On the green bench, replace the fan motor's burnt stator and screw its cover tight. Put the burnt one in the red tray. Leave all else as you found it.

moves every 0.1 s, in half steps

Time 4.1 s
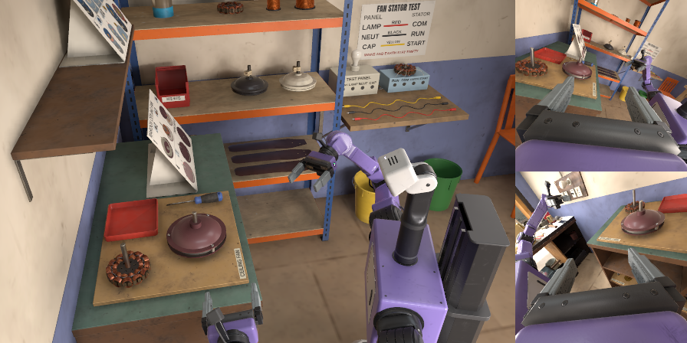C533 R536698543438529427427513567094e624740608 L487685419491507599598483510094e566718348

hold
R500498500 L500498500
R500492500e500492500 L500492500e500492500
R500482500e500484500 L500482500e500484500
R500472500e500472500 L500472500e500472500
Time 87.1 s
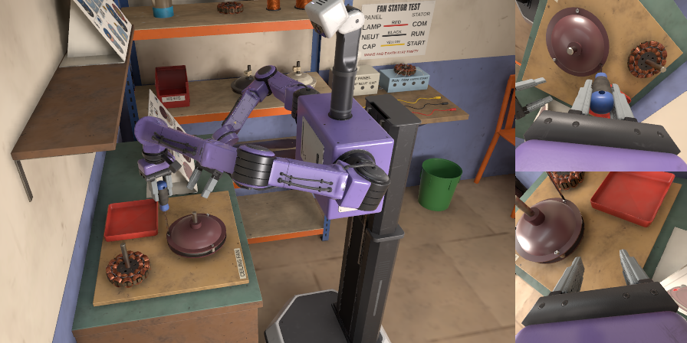C533 R446720561454571447425500566066e510654660 L429687513499600500422500437033e499631466

L500488500500536500500
L502492500502596500500
L502496500502632500500
L500498500502642500500
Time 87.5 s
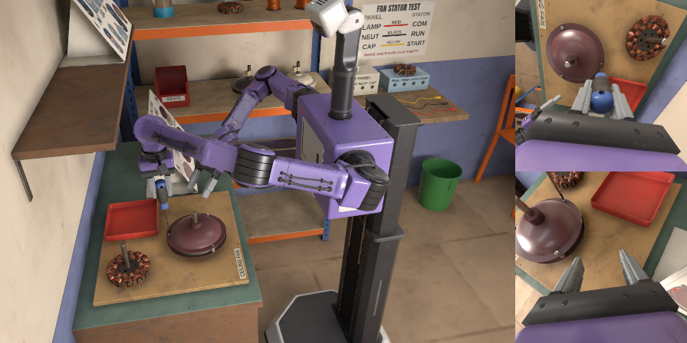C533 R446720561454571447425500566066e510654660 L429686513500600502401500487033e499630466

L500498500500644502500
L500500500500646502500
L502500500500646502500
L502500500502646500500
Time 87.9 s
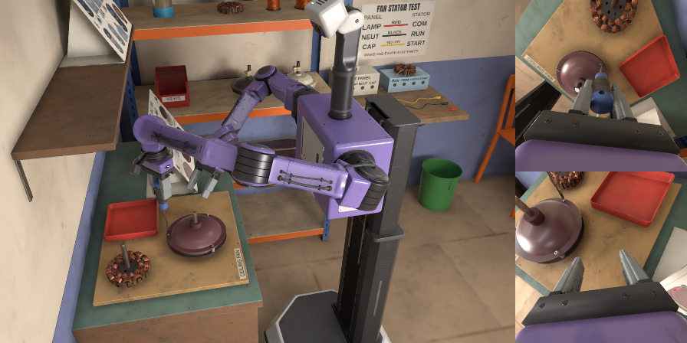C533 R446720561454571447425500566066e510654660 L429686513501600501428500570033e499630467

L502498500502644500500
L500498498502644500500
L500498498500644500500
L500500498500646500500
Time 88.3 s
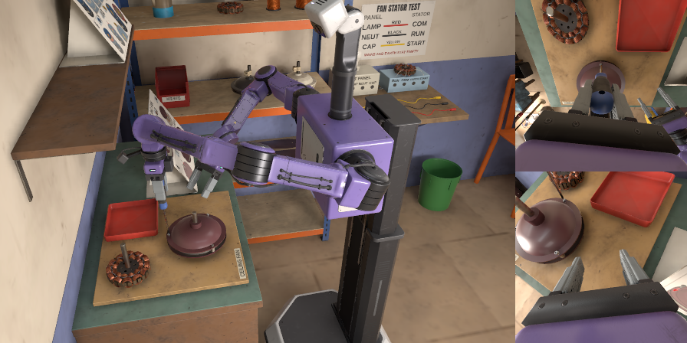C533 R445720561454571447425500566066e510654660 L429686513502600500509500600033e499630467

L502500500500646500500
L500500500502646500500
L500498500502646500500
L500500498502646500500
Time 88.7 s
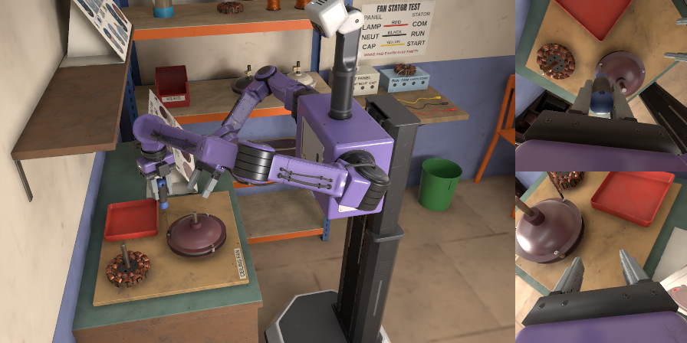C533 R446720561454571447425500566066e510654660 L429686513502600499577499564033e499629468

L500500498502646500500
L500500498502644500500
L498498500502644500500
L500498500500640500500
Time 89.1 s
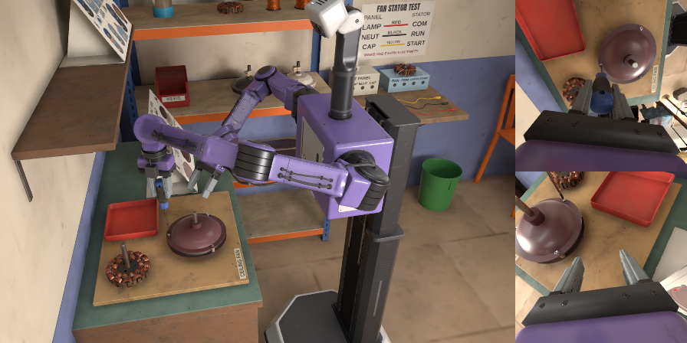C533 R446720561454571447425500566066e510654660 L429686513500600499595499469033e500629468

L500502500500622500500
L500506500500594500500
L500510500500556500500
L500510500
